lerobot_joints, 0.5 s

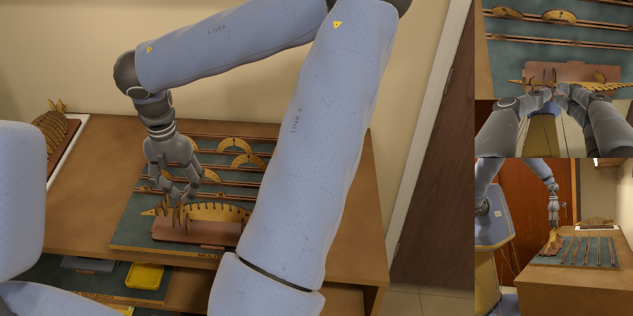R joints 132 19 -117 123 -65 27 -80, 588 -32 152, 1 -9 -100, -1 -100 9, 8, tips 0 -16 176, 15 14 177, -15 14 177. Torso joints 587. Base. Camera -147 -307 905, 75 14 -65, 15 -99 -4
{"j1.pos": 132.1, "j2.pos": 19.0, "j3.pos": -117.1, "j4.pos": 123.5, "j5.pos": -64.6, "j6.pos": 26.9, "j7.pos": -80.1, "grip.pos": 5, "thumb_x.pos": 0.0, "thumb_y.pos": -16.0, "thumb_z.pos": 175.7, "index_x.pos": 15.2, "index_y.pos": 14.1, "index_z.pos": 177.4, "middle_x.pos": -15.2, "middle_y.pos": 14.2, "middle_z.pos": 177.5, "t1.pos": 586.6, "forward.pos": 0.0, "left.pos": 0.0, "turn_left.pos": 0.0}

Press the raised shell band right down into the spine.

{"j1.pos": 132.5, "j2.pos": 19.7, "j3.pos": -116.7, "j4.pos": 123.6, "j5.pos": -64.7, "j6.pos": 27.4, "j7.pos": -80.2, "grip.pos": 10, "thumb_x.pos": 0.0, "thumb_y.pos": -21.8, "thumb_z.pos": 176.1, "index_x.pos": 15.2, "index_y.pos": 20.3, "index_z.pos": 177.8, "middle_x.pos": -15.2, "middle_y.pos": 20.4, "middle_z.pos": 177.9, "t1.pos": 586.5, "forward.pos": -0.1, "left.pos": 0.0, "turn_left.pos": 0.0}
